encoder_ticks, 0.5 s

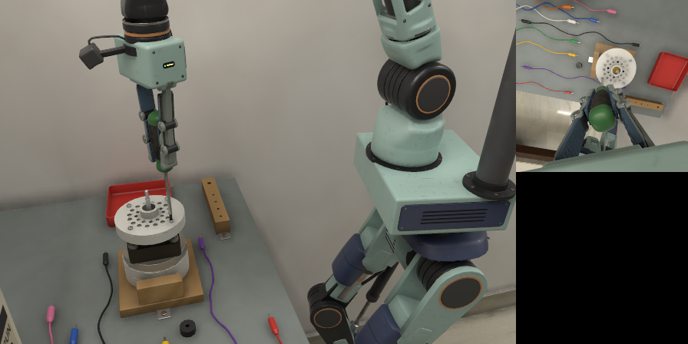R joints -16 18 2 94 0 68 -21, 491 144 294, 0 1 -100, 62 -78 -1, 26. Torso joints 386. Base. Camera 385 810 642, -6 -86 -51, -100 7 0
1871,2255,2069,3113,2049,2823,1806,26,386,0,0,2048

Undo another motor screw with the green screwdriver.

1963,2258,2185,3119,2006,2821,1109,0,386,0,0,2048
